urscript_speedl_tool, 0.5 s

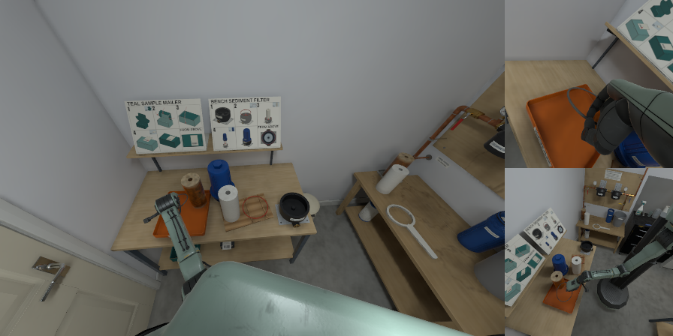R -425 819 462, 0 100 0, -52 0 86, 0, tips 22 47 128, 25 65 131, 8 54 75, -13 52 67. Base. Head -75 46. Camera 1020, 0 72 70, 100 0 0

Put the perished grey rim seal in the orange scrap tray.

speedl(in_tool([0.006, 0.016, 0.106, 0.00, 0.00, 0.00]), a=5)
rq_move(255)
set_thumb([0.000, 0.000, 0.000])
set_index([0.000, 0.000, 0.000])
set_middle([0.000, 0.000, 0.000])
set_ring([0.000, 0.000, 0.000])
set_base([0.000, 0.000, 0.000])
set_head([0.00, 0.00])
